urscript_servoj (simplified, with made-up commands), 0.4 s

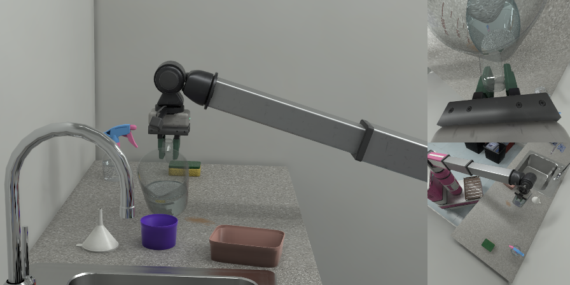R joints 44 107 315 353 -1 -107 -87, 770 -808 173, -1 -1 -100, 68 -73 0, 22. Camera 1854 464 601, -68 -70 -23, -72 69 3
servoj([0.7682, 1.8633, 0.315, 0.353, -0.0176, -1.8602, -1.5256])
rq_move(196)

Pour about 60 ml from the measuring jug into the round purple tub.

servoj([0.7695, 1.8654, 0.315, 0.353, -0.0094, -1.8615, -1.5249])
rq_move(254)
